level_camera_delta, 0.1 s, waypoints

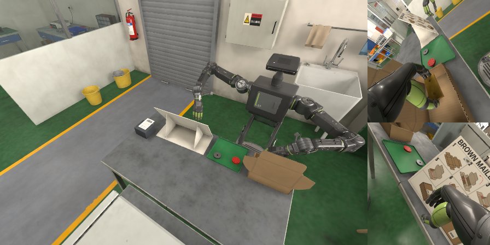R 100 916 1029, 1 100 -1, -4 -1 -100, 29, tips 15 25 124, 20 69 125, 4 69 125, -12 69 122, -28 71 109. L 504 901 605, -4 100 -3, 92 2 -38, 64, tips 15 -5 124, 24 -84 125, 7 -84 125, -10 -42 56, -22 -42 51. Base. Camera 1825, -2 69 73, 100 3 0

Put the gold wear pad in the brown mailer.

R500499500500499500499t500499500m500499499r500500500 L556519471501501499486t502470496i499516498m499514497r501501501l501500500 B500500499
